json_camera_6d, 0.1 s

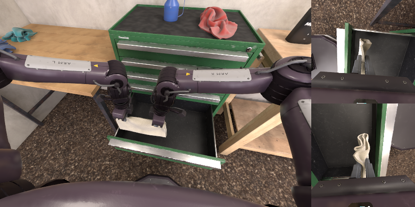R 6 99 598, -13 59 80, -18 78 -60, 10. L -158 75 617, -10 60 79, 19 -77 61, 8. Base. Head 6 52. Camera 1200, 0 -62 -79
{"right": {"position": [0.006, 0.099, 0.598], "rotation": [0.975, 0.222, -0.011, -0.184, 0.777, -0.601], "gripper": 0.010}, "left": {"position": [-0.158, 0.075, 0.617], "rotation": [-0.978, -0.207, 0.038, 0.187, -0.771, 0.609], "gripper": 0.008}, "base": [0.000, 0.000, 0.000], "head": [0.098, 0.900]}

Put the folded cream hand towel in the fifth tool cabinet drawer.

{"right": {"position": [0.006, 0.108, 0.610], "rotation": [0.976, 0.218, -0.008, -0.179, 0.779, -0.601], "gripper": 0.005}, "left": {"position": [-0.158, 0.085, 0.629], "rotation": [-0.978, -0.206, 0.038, 0.186, -0.772, 0.608], "gripper": 0.006}, "base": [0.000, 0.000, 0.000], "head": [0.100, 0.900]}
